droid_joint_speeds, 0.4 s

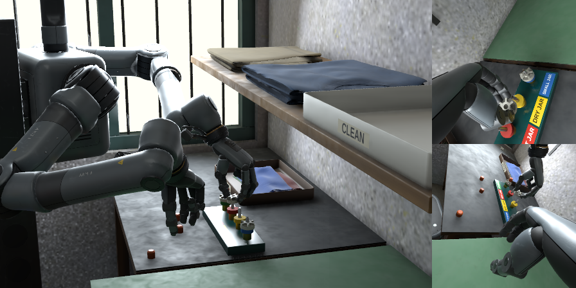R joints -54 20 66 121 -83 98 104, 137 -467 135, -1 -2 -100, 82 58 -2, 46, tips 16 16 124, 26 78 124, 6 78 124, -13 40 66. L joints 94 5 -91 97 54 -55 72, 371 -303 104, -3 3 -100, -58 81 5, 21, tips 16 -27 123, 25 -63 125, 6 -64 124, -14 -43 57. Torso joints 564. Base. Camera -443 -1588 633, 49 83 -26, 86 -51 -1

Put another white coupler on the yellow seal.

[0.00, 0.00, 0.00, 0.00, 0.00, 0.00, 0.00, 0.53, 0.000, 0.000, 0.000, 0.000, 0.000, 0.000, 0.000, 0.000, 0.000, 0.000, 0.000, 0.000, 0.03, -0.17, 0.08, -0.28, 0.29, -0.01, -0.22, 0.94, 0.000, 0.000, 0.000, 0.000, 0.000, 0.000, 0.000, 0.000, 0.000, 0.000, 0.000, 0.000, 0.000, 0.000, 0.000, 0.000]
